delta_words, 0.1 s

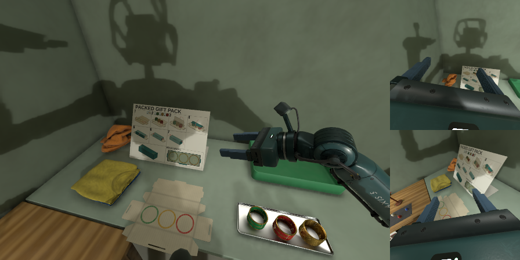R 104 268 320, -76 40 52, 58 4 81, 80. L -460 -31 222, 6 12 99, 97 21 -9, 110. Base. Head -5 34. Camera 598, 0 57 82, 100 0 0

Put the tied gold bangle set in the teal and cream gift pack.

R right 44 down 31 tipnear 2 cw 3 tipright 3 L right 0 tipaway 0 B500500500
